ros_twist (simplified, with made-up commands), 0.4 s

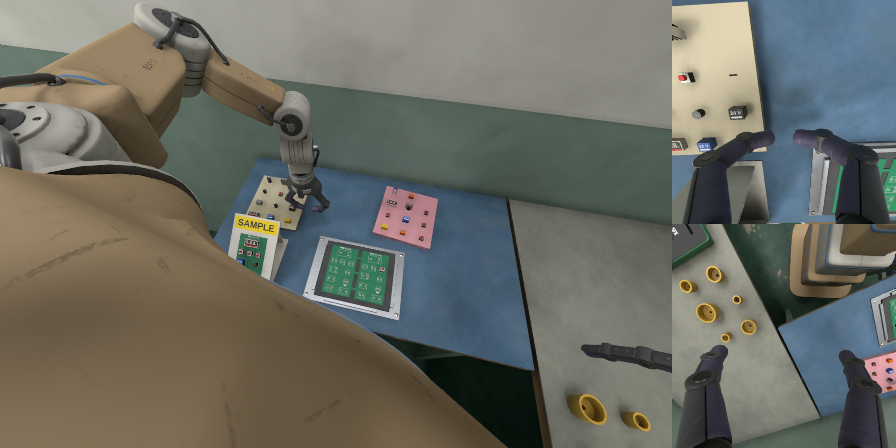R 315 -289 277, 0 0 -100, 0 100 0, 126, tips 0 -74 146, 0 74 147. L 329 372 54, 0 0 -100, 46 -89 0, 18, tips 0 18 130, 0 -17 131. Base. Head 40 59. Camera 69 44 652, 39 33 -86, 64 -77 0

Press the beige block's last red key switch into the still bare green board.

right_twist: {linear: {x: 0.000, y: 0.001, z: 0.000}, angular: {x: 0.00, y: 0.00, z: 0.00}}
right_gripper: {position: 0.126}
right_thumb: {thumb_x: 0.000, thumb_y: 0.000, thumb_z: 0.000}
right_index: {index_x: 0.000, index_y: 0.000, index_z: 0.000}
left_twist: {linear: {x: 0.001, y: 0.260, z: -0.002}, angular: {x: 0.00, y: -0.01, z: 0.01}}
left_gripper: {position: 0.018}
left_thumb: {thumb_x: 0.000, thumb_y: 0.000, thumb_z: 0.000}
left_index: {index_x: 0.000, index_y: 0.000, index_z: 0.000}
cmd_vel: {linear: {x: 0.000, y: 0.000}, angular: {z: 0.000}}
head: {pan: 0.00, tilt: 0.00}
